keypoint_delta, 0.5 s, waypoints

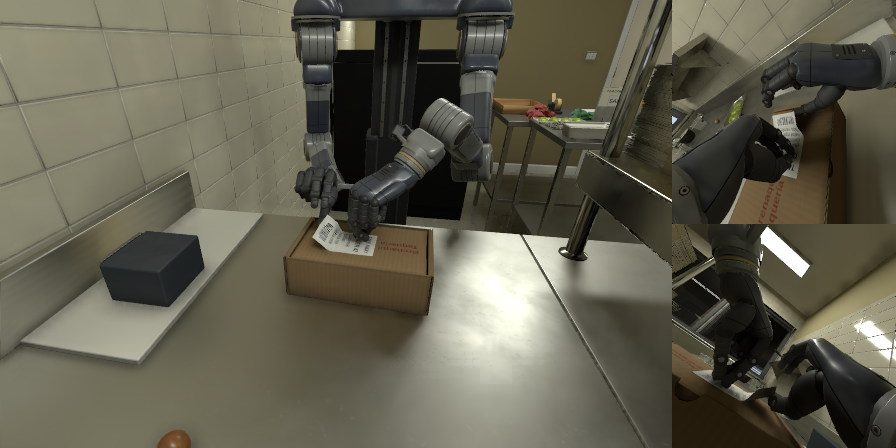R -30 276 573, -12 36 -92, 0 -93 -37, 40, tips 16 19 125, 24 74 125, 6 74 125, -10 41 66, -21 39 59. L 50 311 560, -13 99 -6, 91 15 38, 0, tips 16 -45 122, 24 -56 126, 5 -48 124, -10 -42 60, -22 -40 55. Base. Camera 404, 0 46 89, 100 0 0

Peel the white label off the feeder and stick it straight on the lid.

R499499500500495499500503502t494503499i500500500m500500500r500500500l500500500 L501506500501499501501499501t498501500i499503499m500499501r500500500l501500500 B500500500
